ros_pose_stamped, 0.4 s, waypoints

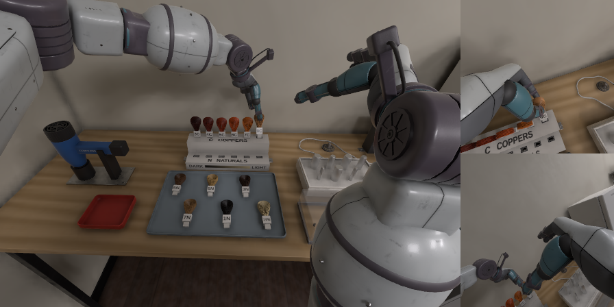R 673 25 402, 62 68 -39, 79 -52 33, 119, tips 21 -14 152, 30 130 154, 6 130 155. L 911 229 159, -12 -42 -90, -88 -38 29, 8, tips 22 -37 153, 23 -78 155, 9 -54 93. Camera 226 36 540, 71 32 -63, 42 -91 0
right_pose: {position: {x: 0.6725, y: 0.0246, z: 0.4016}, orientation: {x: -0.688, y: -0.471, z: -0.536, w: 0.129}}
right_gripper: {position: 0.1190}
right_thumb: {thumb_x: 0.0213, thumb_y: -0.0136, thumb_z: 0.1519}
right_index: {index_x: 0.0299, index_y: 0.1296, index_z: 0.1536}
right_middle: {middle_x: 0.0057, middle_y: 0.1303, middle_z: 0.1545}
left_pose: {position: {x: 0.9108, y: 0.2290, z: 0.1595}, orientation: {x: 0.827, y: -0.515, z: 0.060, w: 0.215}}
left_gripper: {position: 0.0084}
left_thumb: {thumb_x: 0.0216, thumb_y: -0.0373, thumb_z: 0.1532}
left_index: {index_x: 0.0233, index_y: -0.0784, index_z: 0.1549}
left_middle: {middle_x: 0.0086, middle_y: -0.0540, middle_z: 0.0927}

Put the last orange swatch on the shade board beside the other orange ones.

right_pose: {position: {x: 0.6730, y: 0.0247, z: 0.4020}, orientation: {x: -0.689, y: -0.470, z: -0.537, w: 0.127}}
right_thumb: {thumb_x: 0.0212, thumb_y: -0.0135, thumb_z: 0.1519}
left_pose: {position: {x: 0.9071, y: 0.2274, z: 0.1615}, orientation: {x: 0.828, y: -0.518, z: 0.067, w: 0.204}}
left_gripper: {position: 0.0062}
left_thumb: {thumb_x: 0.0215, thumb_y: -0.0374, thumb_z: 0.1524}
left_index: {index_x: 0.0236, index_y: -0.0759, index_z: 0.1547}
left_middle: {middle_x: 0.0089, middle_y: -0.0541, middle_z: 0.0925}
